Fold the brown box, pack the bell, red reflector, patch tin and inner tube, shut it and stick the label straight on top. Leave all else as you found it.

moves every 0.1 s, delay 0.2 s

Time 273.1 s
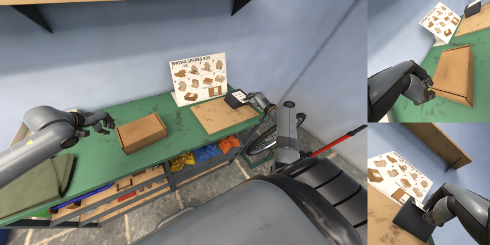C550 R607630408469564570474423558005t517533624i524554625m506555625r487551622e593611282 L418614334502600509478509403012t517468624i525439624m506439625r486439621e381566222 E476550

Rm500496498
Rt501508498i500495498
Ri500494498
Rt501510497m500495498 Lt500503500i500497500m500497499r500497500
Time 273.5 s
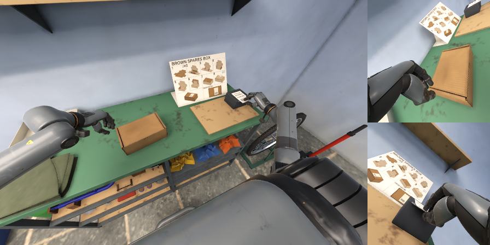C550 R607630408469564570473423558003t517535623i524553624m506554625r487550622e593611282 L418614334502600509478509403012t517468624i525439624m506439625r486439621e381566222 E476550

R501498497 L501500501t500508500i501491500m500492499r499492500
R503493494t501512497i499493498r500496498 L502501503499501500500t500509500i501491500m500491500r499491500
R504485491 L502501503499502500500
R505477489 L502499501500502500500
R504470490 L503499501500502500500
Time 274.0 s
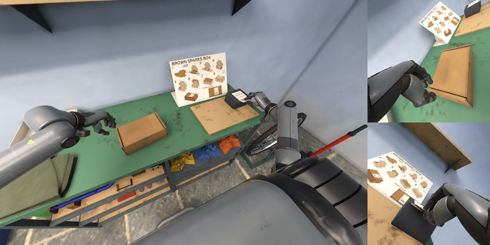C550 R607628406469564570474423558000t517538623i524552625m506552624r487550621e594612279 L418614335502600508477508403028t517475624i526431624m506431624r485431621e381567222 E476550

R501466494 L502500503500502500500
R499459497e514490492 L502501505500502500500
R497455497e516489492 L502501505499502500500
R487463492500499501500 L503501503499503500500
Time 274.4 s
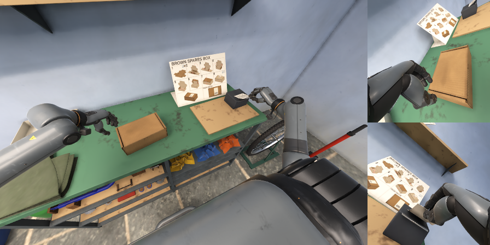C550 R609614403469564570474423559000t517539623i524551625m506552624r487547620e599609275 L419614336502600508474508404031t517477624i526430624m506429625r485429621e381567225 E476550

R475473486501499501500 L503501503500503500500
R459486479501498500500 L503500504500503500500
R446496474501498501500 L503501505499503500500
R440500472501498501500 L503501505499503500500
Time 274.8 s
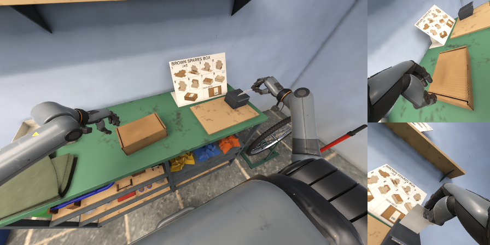C550 R601600399468564570473423558000t517539623i524551625m506552624r487547620e601609267 L420615338502600507470507405031t517477624i526430624m506429625r485429621e381568228 E476550

R440500472501497501500 L503501505499503500500
R441500472501497501500 L504500505500503500500
R441500472501497501500t501507497i499493497m500496498r500501500 L504500506500503500500
R440500472501497501500 L503501506499503500500
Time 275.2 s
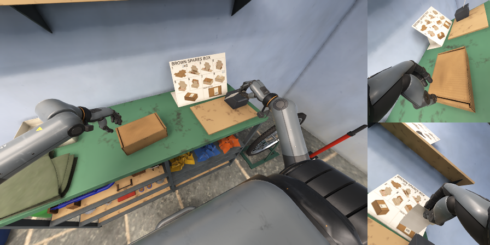C550 R578600387465563570472422556000t517539623i524551625m506552624r487547620e597614256 L422615340503600505466506406031t517477624i526430624m506429625r485429621e382568230 E476550

R440500472501497501500e463516479 L503502505499504500500
R441500472e463513479 L503501505500504500500
R441499472501498500500e476505478 L504501505500503500500
R443499472501497500500e487500480 L504501505499503500500
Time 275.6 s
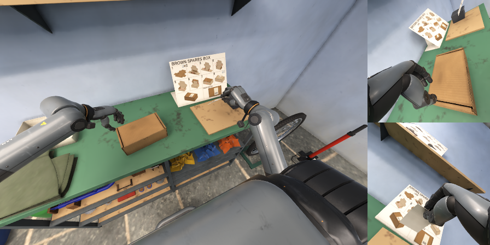C550 R552600375462561569471421554000t517538622i524550624m506552624r487547620e584620246 L423616343503600504461505408031t517477624i526430624m506429625r485429621e383568234 E476550

R443500472501497501500e488499482 L504500505499503500500
R442500473501498501500e485500484 L504500505499503500500
R441500472501498501500e482500486 L504501506499503500500
R441500472501497501500e480500487 L503502505500503500500
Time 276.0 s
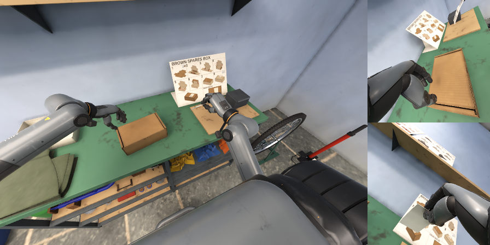C550 R523600361459560569470420552000t517538622i524550624m506552624r487548620e572622235 L425616345503600503456504410031t517477624i526430624m506429625r485429621e384569238 E476550

R441500472501497500500e478500488 L503501505500503500500
R442500473501497500500e477499490 L504500505500504500500
R441501472501497501500e476498490 L505500506499504500500
R447501475501497501500e477498491 L504501506499503501500
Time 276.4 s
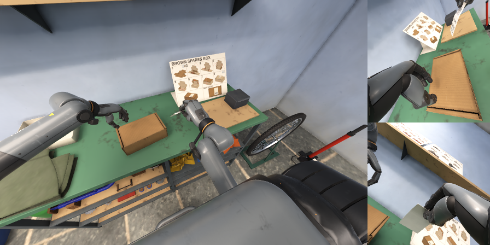C550 R501599350457559568469419550000t517538622i524550624m506552624r487548620e565622230 L426617347503600502453503412031t517477624i526430624m506429625r485429621e385569240 E476550

R467500485501498500500e486499496 L503501505499503500500
L501500503
R500500500
hold
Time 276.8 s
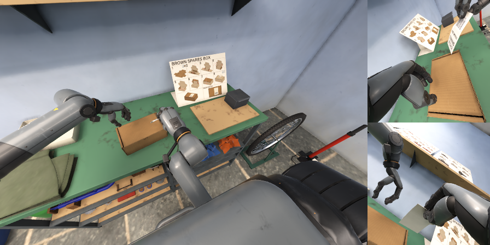C550 R479599339455558568468419548000t517538622i524550624m506552624r487548620e555620226 L428617350503600500448502415031t517477624i526430624m506429625r485429621e387569244 E476550

hold
hold
Re507502505
Re513504510
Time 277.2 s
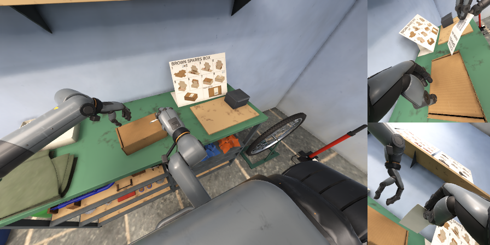C550 R479599339454558568468418548000t517538622i524550624m506552624r487548620e555621226 L428617350503600500447502415031t517477624i526430624m506429625r485429621e387570244 E476550

Re515504512
Re511503509
hold
hold
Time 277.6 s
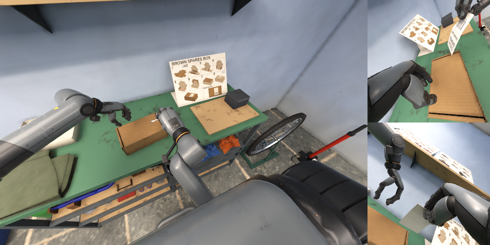C550 R479599339455558568468418548000t517538622i524550624m506552624r487548620e559622230 L428617350503600500448502415031t517477624i526430624m506429625r485429621e387570244 E476550

hold
hold
hold
R499500500
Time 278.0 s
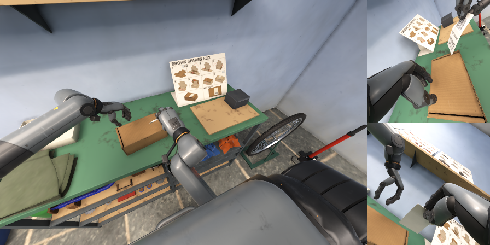C550 R479599339455558568468418548000t517538622i524550624m506552624r487548620e561622231 L428617350504600500448502415031t517477624i526430624m506429625r485429621e387570244 E476550

R495499498500499500500e503502505
R487497495500496500500e506504512
R478496491500494500500e508505519
R470495486501492501500e510507527
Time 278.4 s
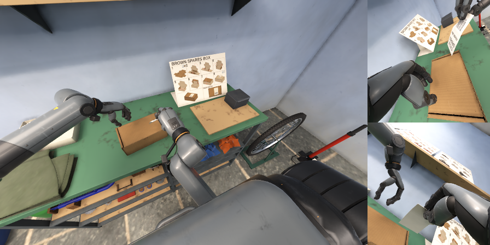C550 R478599339454558567468418548000t517538622i524550624m506552624r487548620e561623232 L428617350503600500448502415031t517477624i526430624m506429625r485429621e387570244 E476550

R464496482501490501500e511507535
R460498478500489500500e512506544
R459501475500489500500e513503552
R463506476501490501500e514499558
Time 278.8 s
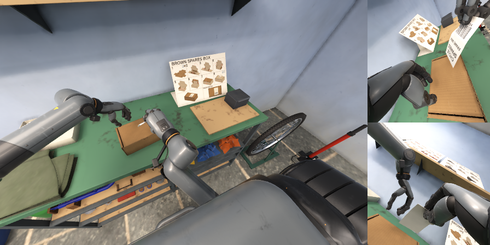C550 R465597333446557562463418543000t517538622i524550624m506552624r487548620e564625243 L428617350503600500448502415031t517477624i526430624m506429625r485429621e387570244 E476550

R470511481501493501500e514494562
R478515488e513487566
R486516497e511480566
R494514506500502501500e508475563
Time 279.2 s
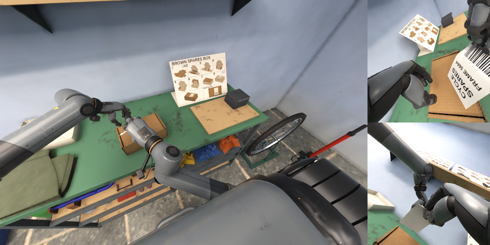C550 R449600323438556555458417537000t517538622i524550624m506552624r487548620e570625267 L428617350503600500448502415031t517477624i526430624m506429625r485429621e387570244 E476550

R500512514500505501500e505471559
R505509522500506500500e502468553
R509505528500507500500e501466547
R511500530500508500500e500465540
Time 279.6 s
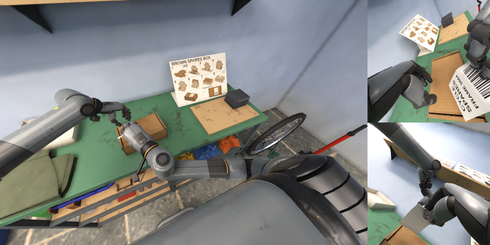C550 R445606325439554558461416538000t517538622i524550624m506552624r487548620e573615294 L428617350503600500448502415031t517477624i526430624m506429625r485429621e387570244 E476550

R513496531501509500500e500466533
R513493529501508500500e501469526
R512492526500507500500t502507498e502474520
R510491520500505500500e502479515
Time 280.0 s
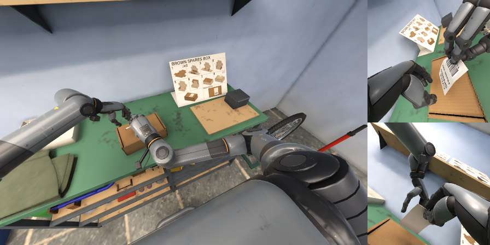C550 R451606340447553566467415541000t517538622i524550624m506552624r487548620e573597315 L428617350503600500448502415031t517477624i526430624m506429625r485429621e387570244 E476550

R507493513500503499500e501486509
R503496507500502500500e500493504
R501499502500501500500
hold
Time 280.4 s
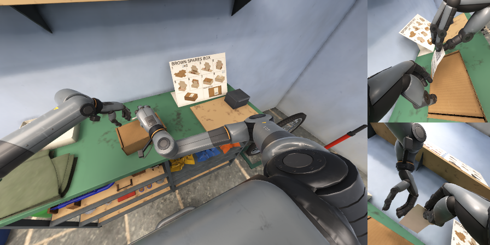C550 R454602347451553569469415543000t517538623i524550624m506551624r487548620e574590319 L428617350504600500448502415031t517477624i526430624m506429625r485429621e387570244 E476550

hold
hold
R496510507 L504501505500503501500
R492520513 L508502510499506501500
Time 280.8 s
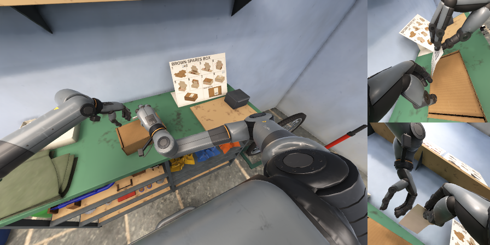C550 R455602348452553570470415544000t517538623i524550624m506551624r487548620e574590319 L428617350503600500448502415031t517477624i526430624m506429625r485429621e387570244 E476550

R494521510 L510503516498509500500
R498518503 L512503519497511500500
R502518497e499504498 L514503520497512500500
R505519493e501504497 L514503520498513500500
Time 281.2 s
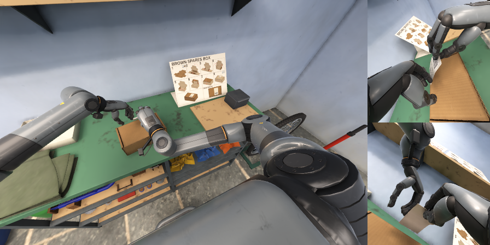C550 R452609352452553570470415543000t517538623i524550624m506551624r487548620e572592319 L431618354503600498441500419031t517477624i526430624m506429625r485429621e390570250 E476550

R506519490499500500500e502506495 L514503520498513501500
R506520489498500499500 L514502521498512501500
R506520491496500497500 L513502519498510500500
R505520492494500496500 L510502515498509500500
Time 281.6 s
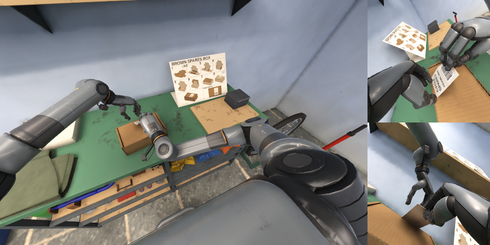C550 R454618349452554569470416544000t517538623i524550624m506551624r487548620e572595317 L438620364502600493425497434031t517477624i526430624m506429625r485429621e403569268 E476550

R504518494492500494500 L507501511499507500500
R502515496491500494500 L505501507500504500500
R500509498494500496500 L502501503
hold
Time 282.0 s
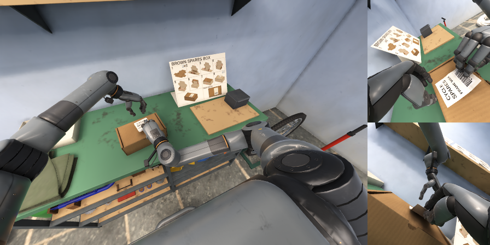C550 R456626346455562564465422551000t517538623i524550624m506551624r487548620e573597315 L441621369501600490417495444031t517477624i526430624m506429625r485429621e411568275 E476550

L500499500500500501500
hold
R500499500 L500500500500500500500
R500493500
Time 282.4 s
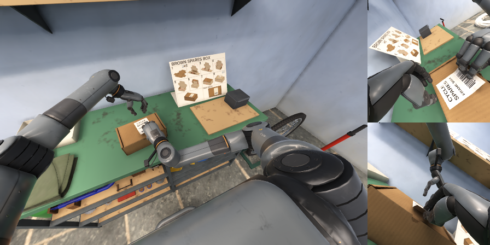C550 R456628345458567561462426555000t517537623i524550624m506551624r487549620e573597315 L442621370500600490417495445031t517477624i526430624m506429625r485429621e413568276 E476550

R500487500e501494505 L499500500
R499485500501501501500
R498487500504502502500
R495490501507505504500
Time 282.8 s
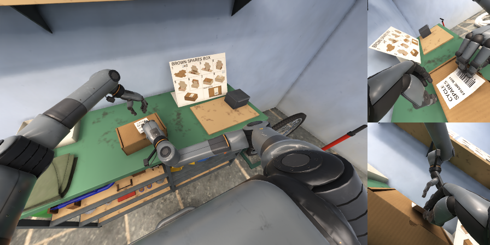C550 R456626345458567561462426555000t517537623i524550624m506551624r487548620e574596316 L442621370500600490417495445031t517477624i526430624m506429625r485429621e413568276 E476550

R493494501509507506500
R495504499505505503500
R499514496498502498500
R502517497493501496500
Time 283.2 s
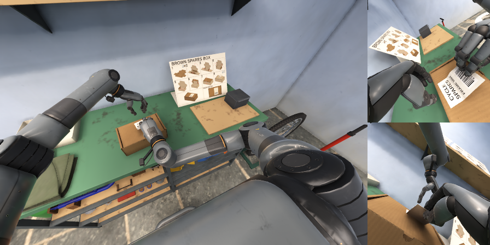C550 R454621346458558570470419550000t517537623i524550624m506551624r487548620e569598315 L442621370500600490417495445031t517477624i526430624m506429625r485429621e413567276 E476550

R502515498491500496500e501500500
R501509498494500497500
hold
hold
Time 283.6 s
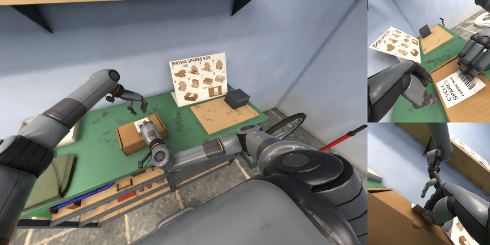C550 R455627345462565566468424557000t517537623i524550624m506551624r487548620e568600314 L442621370500600490417495445031t517477624i526430624m506429625r485429621e413567276 E476550

Rt501509498m500499500
L501500498500499500500
L504505490502491500500e478505483
L508511480504482500500
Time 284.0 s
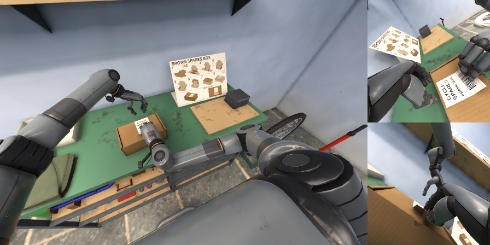C550 R455628344463567565467426558000t517537623i524550624m506551624r487549620e568600314 L442621370500600490417495445031t517477624i526430624m506429625r485429621e413567276 E476550

L511515472504478500500
L512515471504477499500
L511514480503484499500
L507514489501493499500
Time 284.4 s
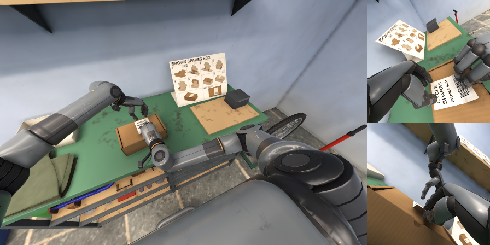C550 R455628345463567565467425558000t517537623i524550624m506551624r487549621e569600314 L446626362501600496434497425031t517477624i526430624m506429625r485429621e398572261 E476550

L503514497
L501513499500500500500
L500514499
Ri500495498r500497499 L499518499
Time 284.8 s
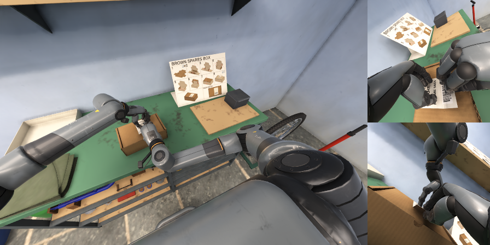C550 R455628345463567565467425558000t517537624i524550624m506551624r487549621e568600314 L448630358503600498443500418031t517478624i526430624m506431624r485429621e397575258 E476550

Rt501510497i500494498m500497499r500497498 L499519499t500499500m500497501
Lm500496502
Li500499501
Li500498501
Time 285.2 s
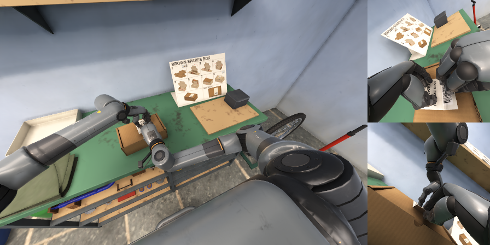C550 R455629345463566565467425558000t517537624i524550624m506551624r487550621e568600315 L448631359502600499443501418031t517479623i526430624m506432623r485429621e397576259 E476550

Rt500509497i500495498m500498499r500498499 L498519498t500495499i500501500m500498501
R499499502t500503499i500498499m500499499r500499500 Lt501491499i500502500m500500501
R499498503t500499500i500501500m500501500r500501500
R499498503t500499500r500501500 Li500503500
R499498503t500498500i500502500m500502500r500502500
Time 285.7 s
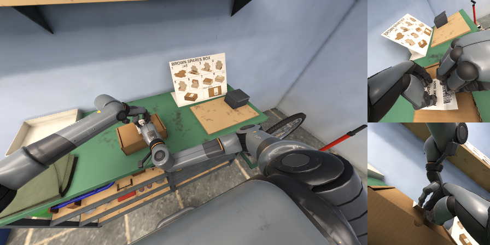C550 R455628345463566565467425558000t517537624i524550624m506551624r487550620e568600315 L448631359502600500443501418031t517479623i526430624m506432623r485429621e397576259 E476550

Rt500498500i500503500m500503500r500503500 Lt500492499m500499501
R499499503t500495500i501507500m500507500r499507500 Lt500493500i500502500
R499500502t500494499i501509500m500508500r499508500 Lt500495500i500501500
R500500500t500495499r499508501 Lm500498501
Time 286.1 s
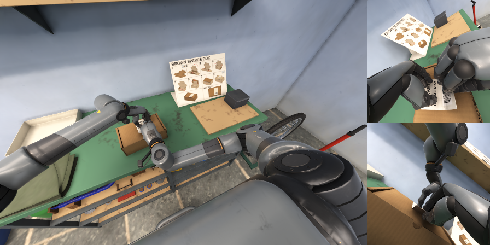C550 R454627346463567565467425558002t517534624i524552624m506553624r487552620e568600315 L448631359502600500443501418031t517478623i526431624m506432623r485429621e397576259 E476550

R501500498t500497499 Lt500496500
R503500496 Lt500497500i500501500
R503500494m500501500 Li500499500
R504499493t499500499
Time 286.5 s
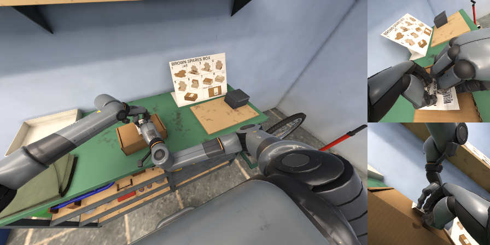C550 R455627346463566565467425558016t517528623i525561624m506561624r486561621e568600315 L448631359502600499443501418031t517478624i526431624m506432623r485429621e397575259 E476550

R504499491t499499500
R505498490t498499500
R505498489 Lt500498500
R505500493t500502500
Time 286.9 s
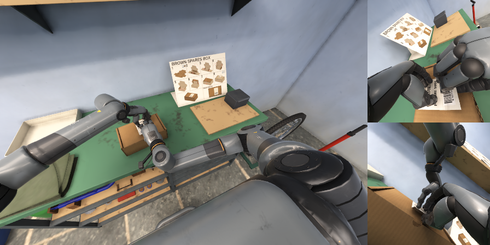C550 R456628344463566565467425558016t517529623i525561624m506561624r486561621e569600314 L448631359502600499443500418030t517478624i526431624m506433623r485429621e397575259 E476550

R502502498t500504500 Lt500498500
hold
Lt500497499i500501500
hold
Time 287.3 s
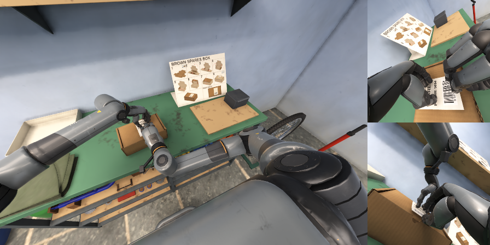C550 R458627340463566565467425558015t516530623i525561624m506561624r486561621e571601313 L448631359502600499443500418030t517478624i526430624m506432623r485429621e397576260 E476550

Lt500496500
Lt500493499i500502500m500499501
R498502504 Lt500490499i500504500m500500501
R498503505
R498504505 Lt500491499i500503500
Lt500493499i500502500m500499501
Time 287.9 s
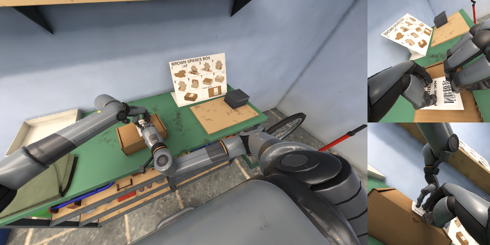C550 R458627340463566565467425558013t516532623i525561624m506561624r486561621e571601313 L448631359502600500443501418030t517478623i526431624m506432623r485429621e397576259 E476550

R499502504 Lt500495500i500501500m500498501
Lt500497500
Lt500498500i500500501
R502500498t500494500i501507500m500506500r499506500 L498516499i500499500m500498501
R508497488t500488500i501512500m500512500r499509500e506498499 L498508499t500499500m500497501r500499500
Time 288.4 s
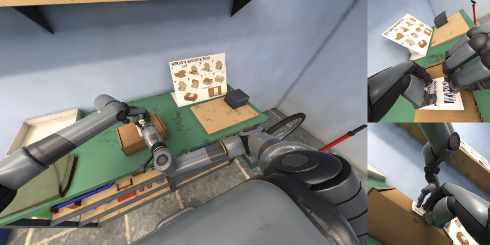C550 R457627341463566565467425558013t516532623i525561624m506561624r486561621e570601313 L448631359502600500443501418028t517476623i526431624m506432623r485429621e397576259 E476550

R513494482t500484500i502516500m500516500r499514500 L498502498t500502500i500497500m500495501
R515492483t500486500i501514500m500514500 L499496499t500503500i500497500r500498500
R521490488502500501500r499511500 L501491496499501500500m500496501
R533486495504500502500 L504487491500505500500
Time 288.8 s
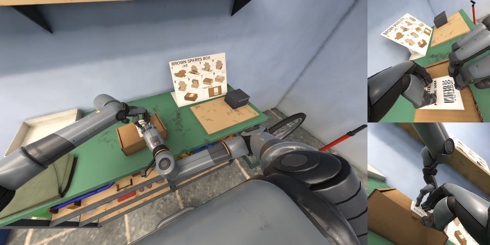C550 R462625334463567565467426558040t516519623i526575624m506575624r485573621e575601311 L448630357502600498443500418031t517477623i526429624m506430624r485428621e396575257 E476550

R543483501505500503500e540474497 L508489485500509500500
R546482505506500503500e542467496 L511493481500512500500
R546482506506500503500e541465492 L510499480500513500500
R544482505505501503500e538463491 L509505481499513500500
